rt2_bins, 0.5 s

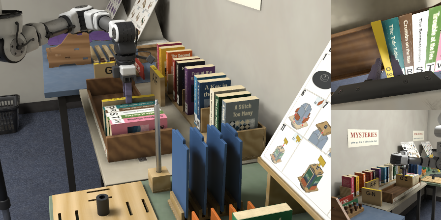R 611 -132 124, -1 -3 -100, -3 -100 3, 28. Base. Camera 355 -1510 630, 25 89 -37, 96 -28 -2

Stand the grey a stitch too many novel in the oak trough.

0 147 99 156 129 99 129 171 128 128 128
